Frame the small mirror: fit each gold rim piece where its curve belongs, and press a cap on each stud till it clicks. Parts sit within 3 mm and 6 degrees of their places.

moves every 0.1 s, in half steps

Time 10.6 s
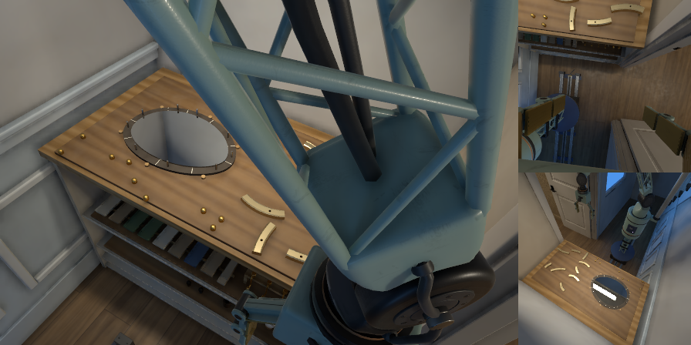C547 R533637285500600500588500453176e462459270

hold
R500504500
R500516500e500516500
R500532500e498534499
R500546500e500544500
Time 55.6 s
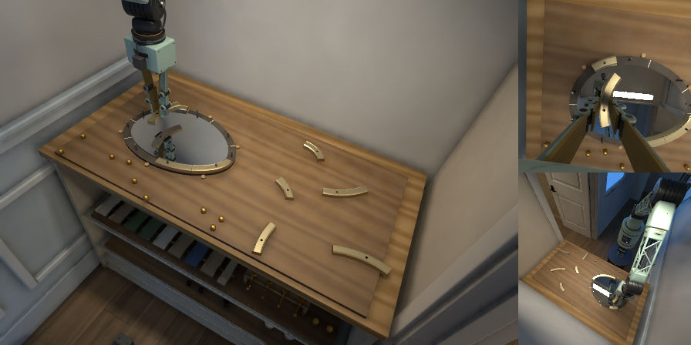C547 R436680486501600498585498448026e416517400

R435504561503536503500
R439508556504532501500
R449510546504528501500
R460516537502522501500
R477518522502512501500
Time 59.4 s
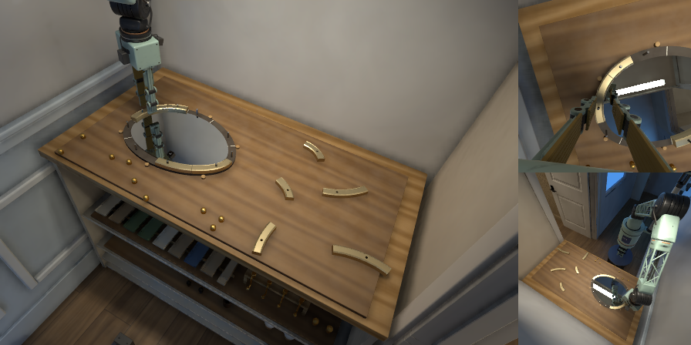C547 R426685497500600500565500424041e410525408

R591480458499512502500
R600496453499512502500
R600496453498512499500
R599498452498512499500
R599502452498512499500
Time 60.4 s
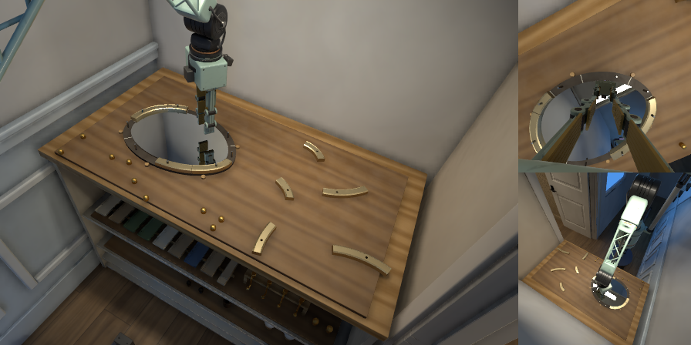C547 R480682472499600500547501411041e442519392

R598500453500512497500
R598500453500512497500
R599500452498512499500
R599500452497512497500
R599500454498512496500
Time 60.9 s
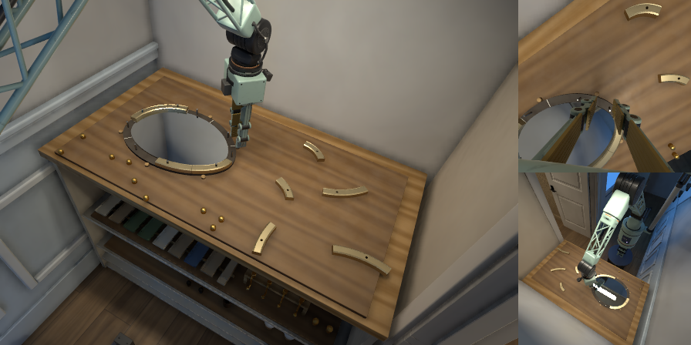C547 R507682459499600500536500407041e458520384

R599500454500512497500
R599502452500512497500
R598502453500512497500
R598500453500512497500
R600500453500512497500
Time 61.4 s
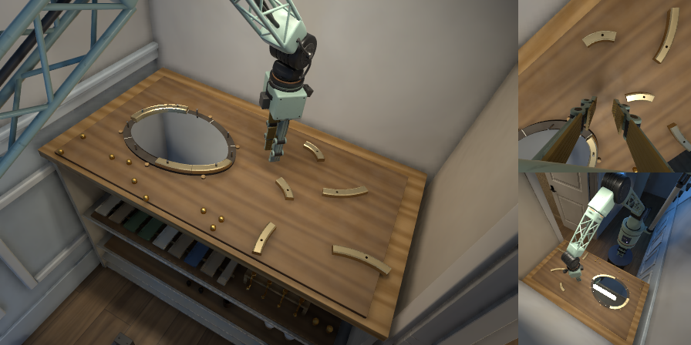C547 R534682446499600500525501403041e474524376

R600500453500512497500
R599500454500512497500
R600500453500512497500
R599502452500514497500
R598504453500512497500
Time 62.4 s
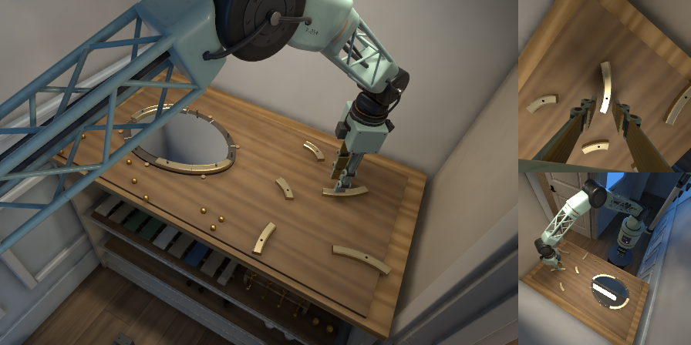C547 R582686423499600500505500400041e501542362

R511520496
R500512500
hold
hold
hold
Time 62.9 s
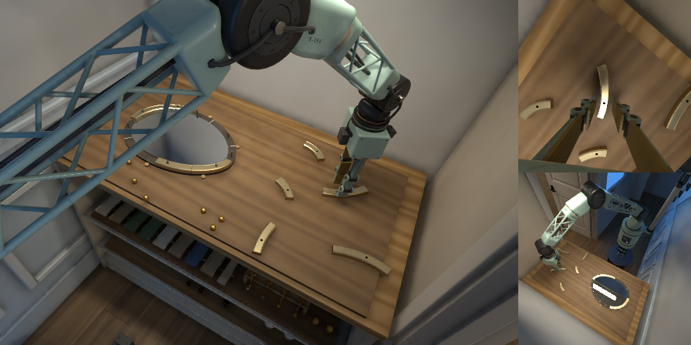C547 R584689422500600500504500400041e502544362

hold
hold
hold
R499498502
hold
hold
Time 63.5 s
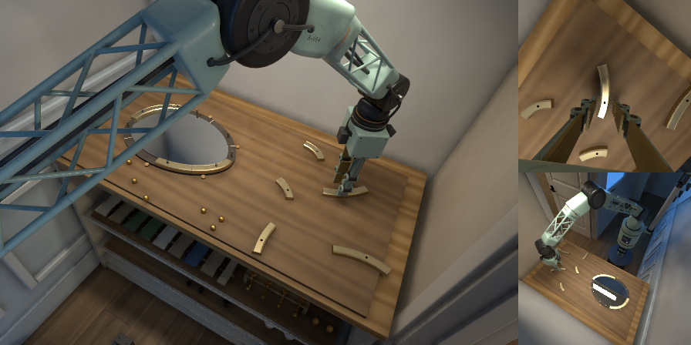C547 R584688422500600500504500400041e502544362

hold
R500508500
R502516501
R503524500
R501526498
R500522500
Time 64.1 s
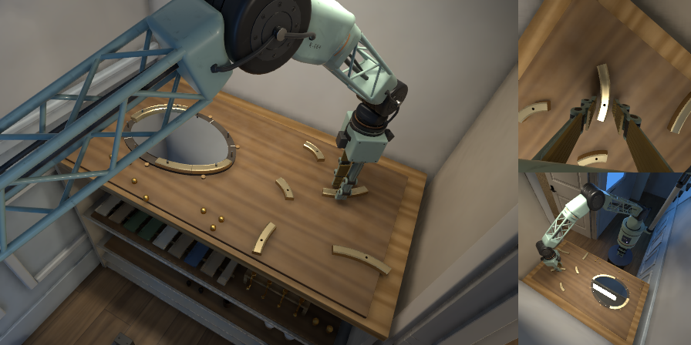C547 R584692422500600499504499400041e503546363

R500516500
hold
hold
hold
R500500500500500500475
hold
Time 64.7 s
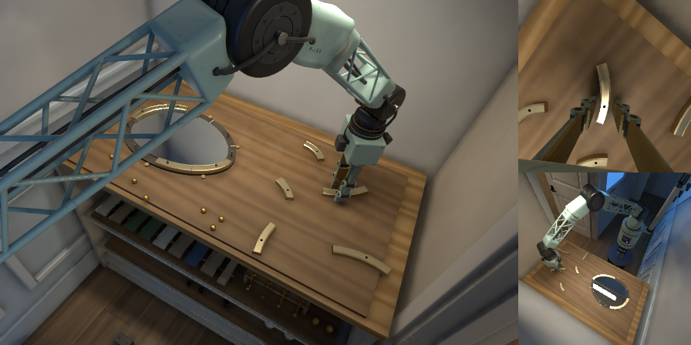C547 R584695422500600500504500400041e504547363

hold
hold
hold
hold
hold
hold
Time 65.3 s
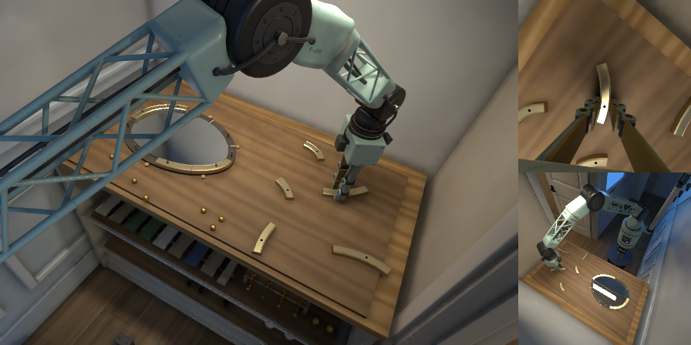C547 R584695422500600500504500400025e504547363

R500488500
R499472502
R489446507500494500500
R477434515500486500500
R460442524500474500500
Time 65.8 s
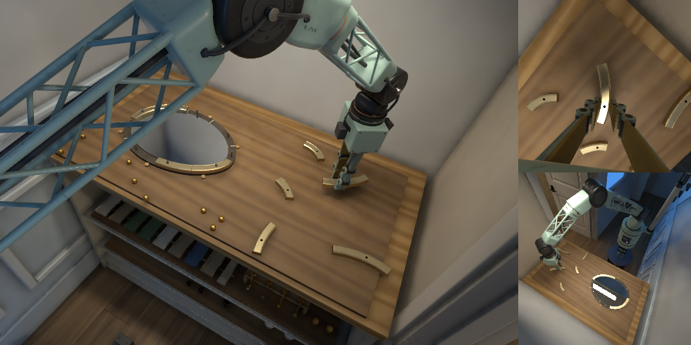C547 R580683424501600500512500401025e500541362

R448468532499466502500
R442488536499464502500
R441494537499464502500
R442498536500462500500
R442500536499462502500
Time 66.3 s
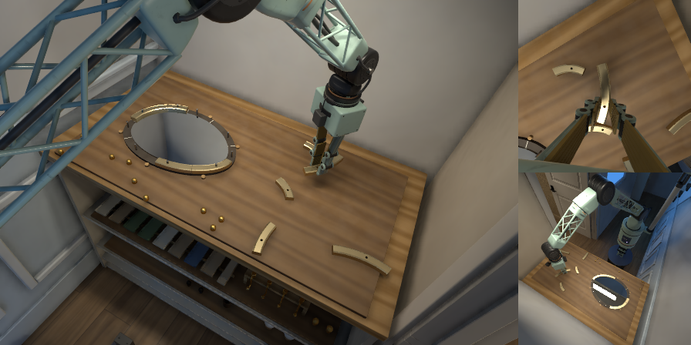C547 R566681433501600500542499409025e490533368

R442500536499464502500
R442500536500464503500
R442498536502462501500
R442498536502462501500
R441498534499464502500
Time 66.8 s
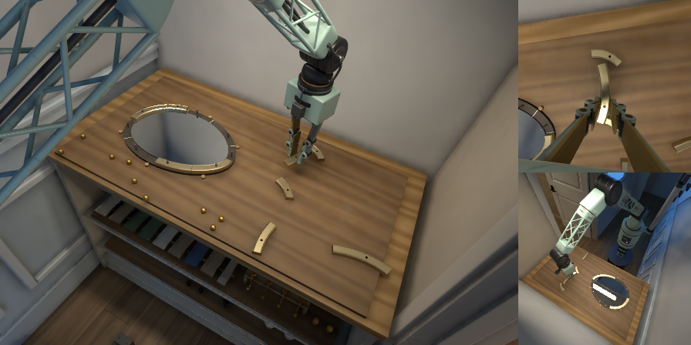C547 R549680444501600500574499433025e481529374

R442502536500464503500
R442500536500462503500
R442500536502462501500
R441498537502464501500
R442498536500464500500
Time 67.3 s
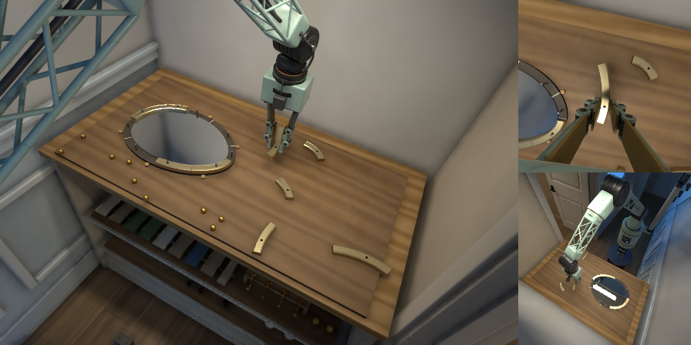C547 R534681453501600500592499460025e472527380

R442500536500462500500
R441500537500462503500
R442500536500464503500
R442500536502464501500
R442500536502464501500
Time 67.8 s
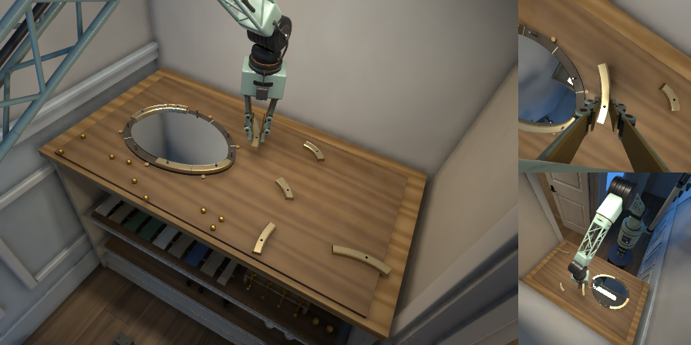C547 R517681464501600500600499498025e463526386

R442498536502464501500
R442500536500462503500
R442500536502462501500
R445504535500466500500
R448506532500468500500
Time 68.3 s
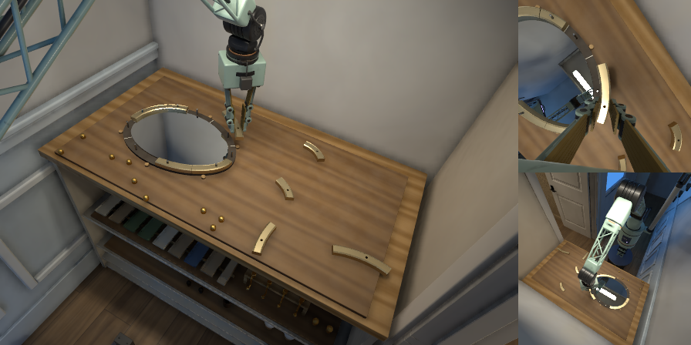C547 R503681472501600500596499529025e454525391

R457512527502472501500
R468516520502478501500
R481516510502488501500
R491516505500494503500
R496508502
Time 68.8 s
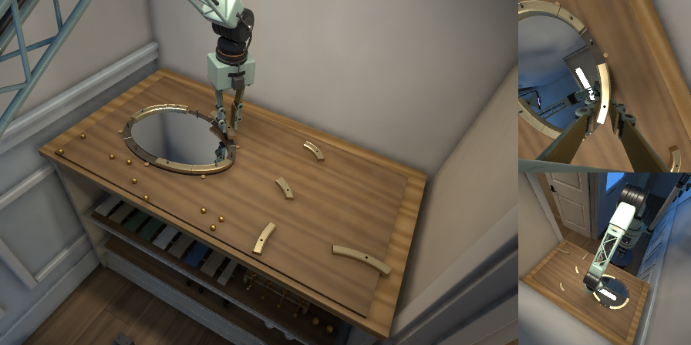C547 R495685477500600500589500546025e450528395

R499502502502500501500
hold
hold
R500502500
R500504500
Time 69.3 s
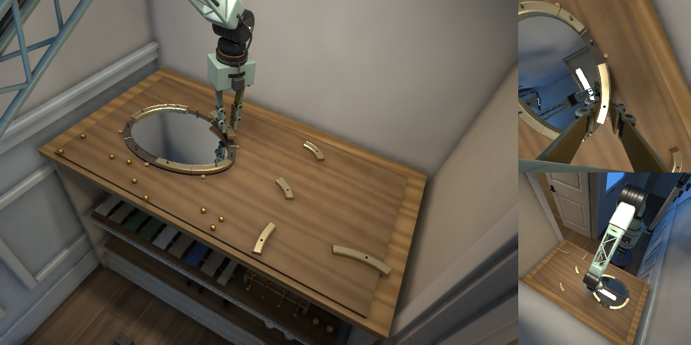C547 R495685477500600500589500545025e451528395

R500508500
R500510500
R500510500
R500510500
R500510500
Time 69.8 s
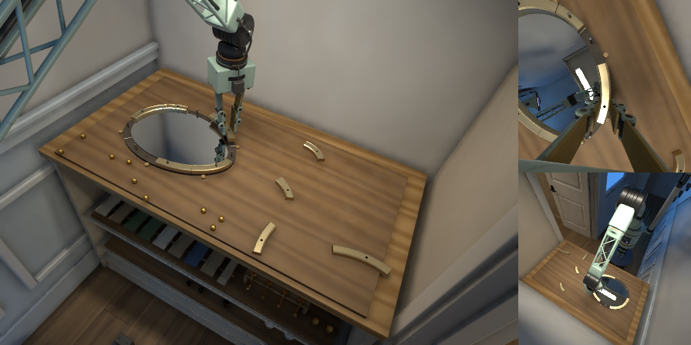C547 R495688477500600500589500545025e451529396

R500510500
R500510500
R500510500
R500510500
R500510500
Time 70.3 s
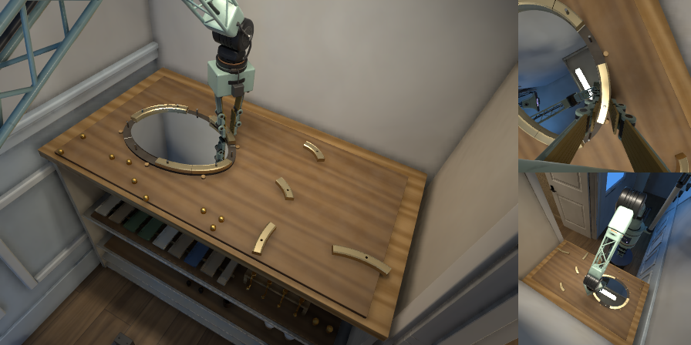C547 R495691477500600500589500545025e452531397

R500510500
R500510500
R500508500
hold
hold
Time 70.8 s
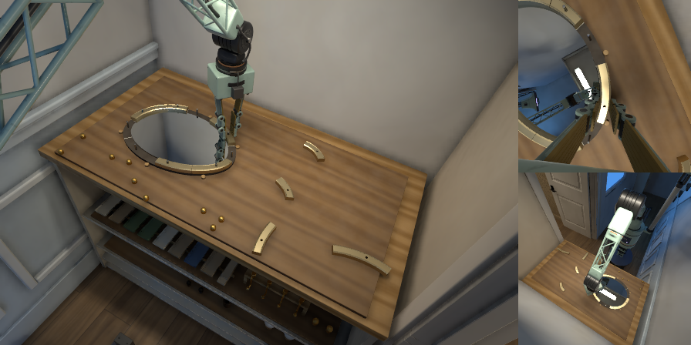C547 R495693477500600500589500545025e452532398

R498502499500500500510
hold
R500502500
hold
hold
hold
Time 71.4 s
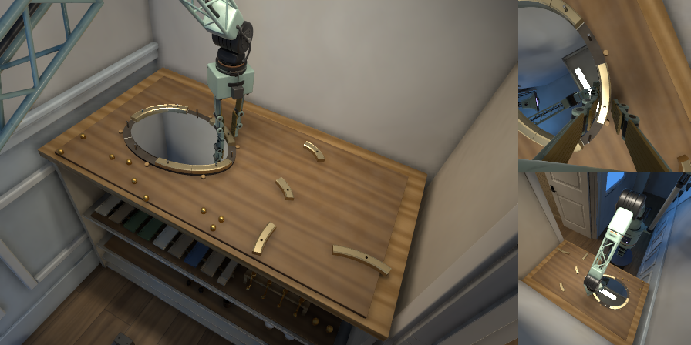C547 R495693477500600500589500545036e452532398

R500492500500500500505
R503478497
R511460486
R527450470500502500500
R547460448500504500500
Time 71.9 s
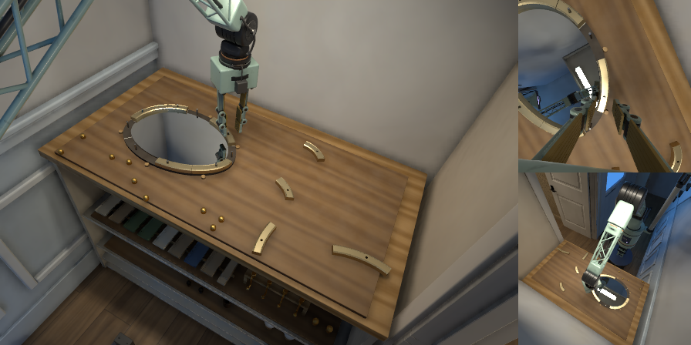C547 R499684473500600500590499545041e452527394

R561476431500504500500
R565492424499506502500
R566496425499506502500
R568500424498506499500
R569500422498506499500
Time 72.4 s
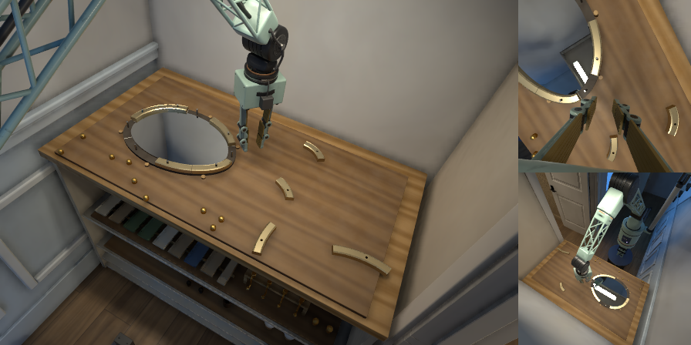C547 R517682452500600501592500540041e463520381

R566500422497506500500
R568500424497506500500
R566500422
R566502422498504499500
R563506430498506499500
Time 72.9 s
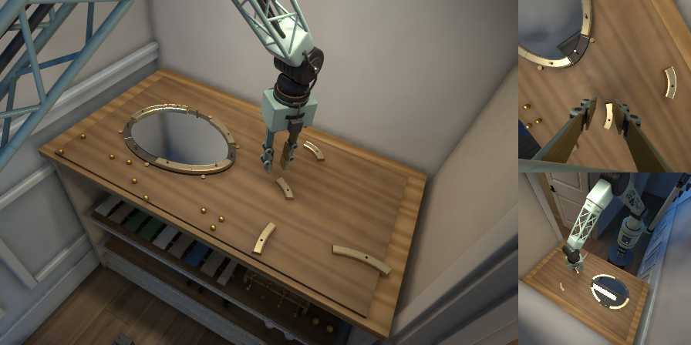C547 R535683431499600501594500535041e474518369

R556514437497506497500
R542522452497504497500
R529524464
R516522480
R506516492
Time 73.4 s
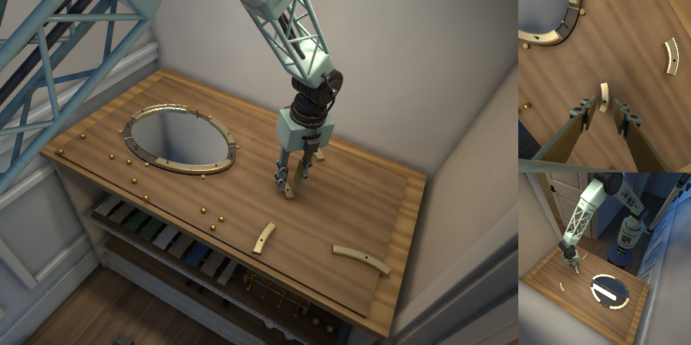C547 R544688421500600501594500533041e482520364

R500510500
hold
hold
hold
R500506500
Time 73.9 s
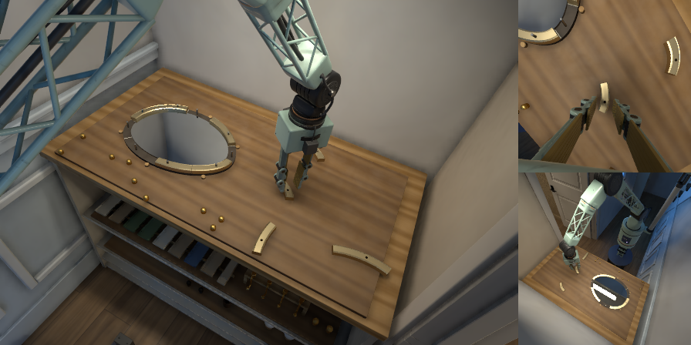C547 R544689421500600500594500533041e482521364

R500514500500502500500
R500524500
R499526502
R500520503
R502512501
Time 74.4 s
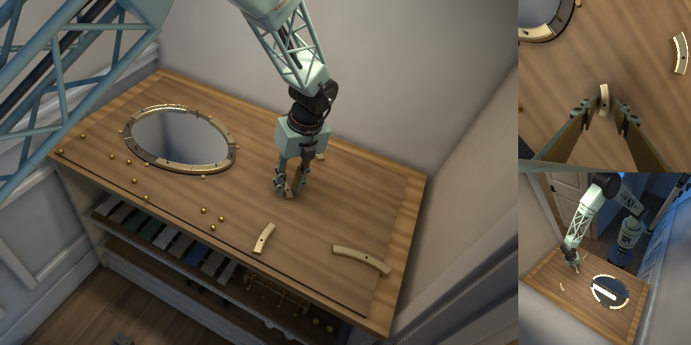C547 R544694421500600500595500532041e484524366

hold
hold
hold
R498500499500500500475
hold
R500500500
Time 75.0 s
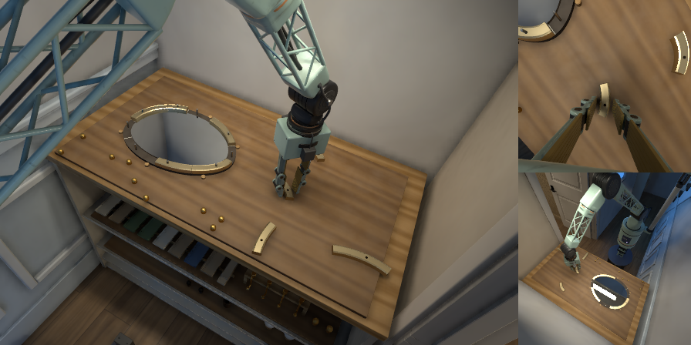C547 R544695421500600500595500532041e484524366

hold
hold
hold
hold
hold
R500488500
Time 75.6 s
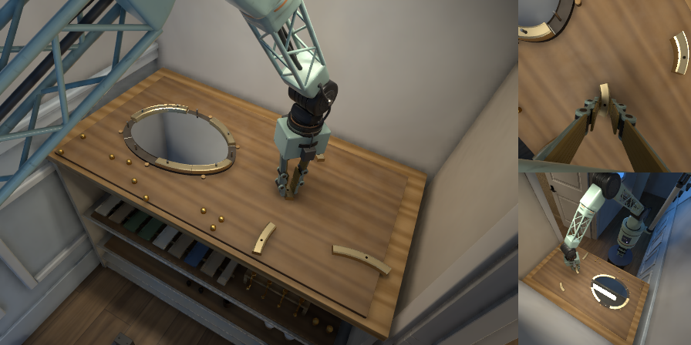C547 R544695421500600500595500532026e484524366

R497474503
R487452510500504500500
R472440521500510500500
R448446538499516502500
R429466553499522502500
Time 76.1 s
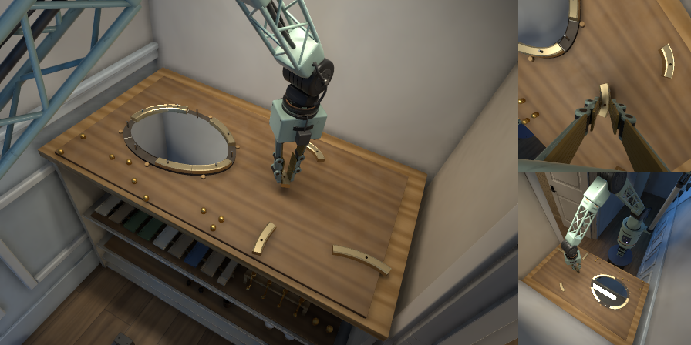C547 R538683425501600501597499525026e477517365

R417486561499524502500
R413494563500524500500
R414498564502524501500
R415500563500526503500
R421504559500524503500
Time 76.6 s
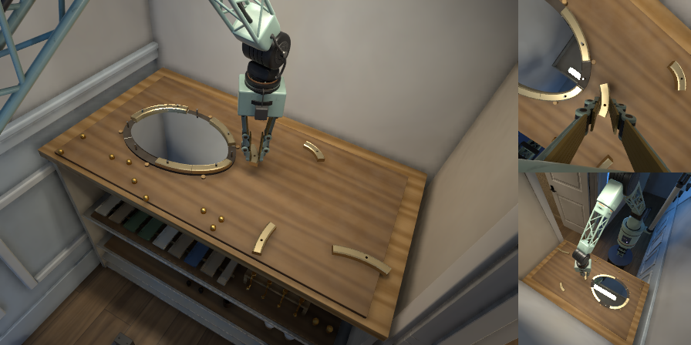C547 R517681441502600500600498504026e462514376

R427508554502522504500
R442510543503518503500
R456514531503512503500
R474516520502508501500
R488514508502504501500
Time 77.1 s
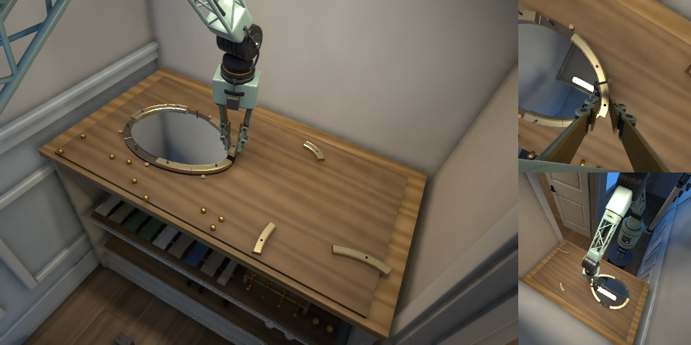C547 R500684453501600499599499486026e454516383

R496508502
hold
hold
hold
R500504500
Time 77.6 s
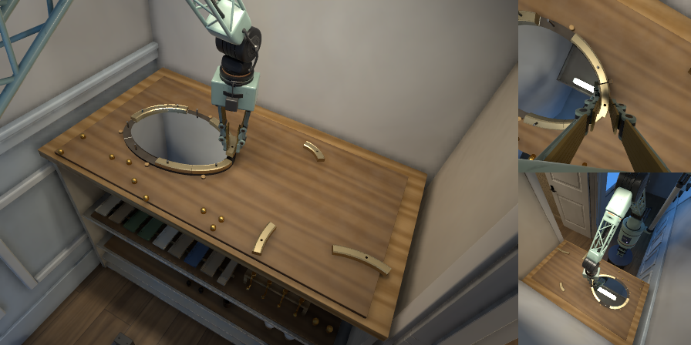C547 R500685453500600500599500486026e455517383

R500508500
R500512500
R500510500
R500510500
R500510500
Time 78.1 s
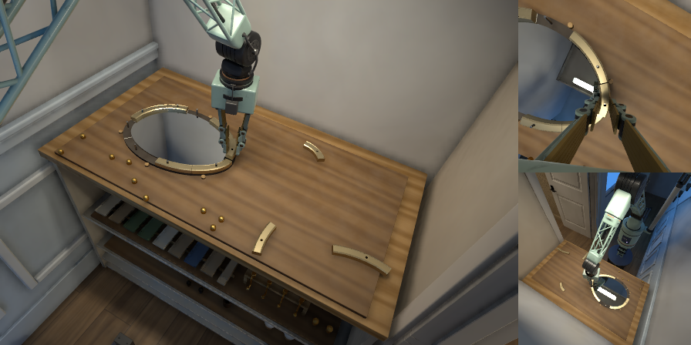C547 R500688453500600500599500486026e455518384

R502510501
R500508500
R500508500
R500510500
R500510500
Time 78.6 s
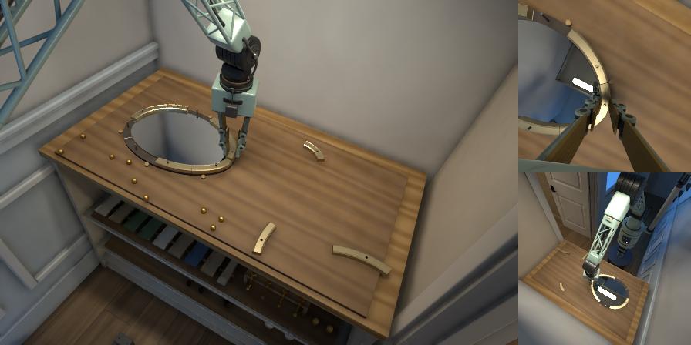C547 R500691453500600500599500486026e456520385

R500510500
R500510500
R500510500
hold
hold
hold
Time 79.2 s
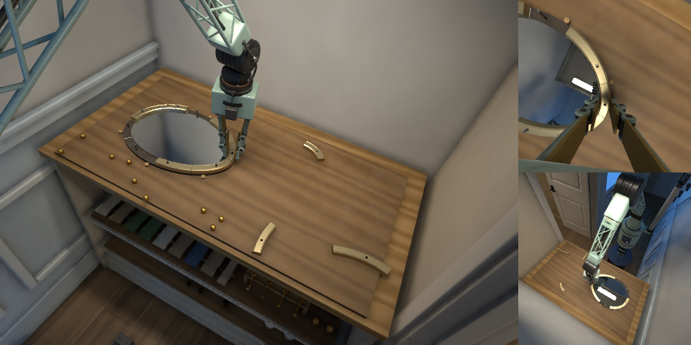C547 R500693453500600500599500486026e456521386

R500502500500500500510
hold
hold
hold
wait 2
R500488500500500500504
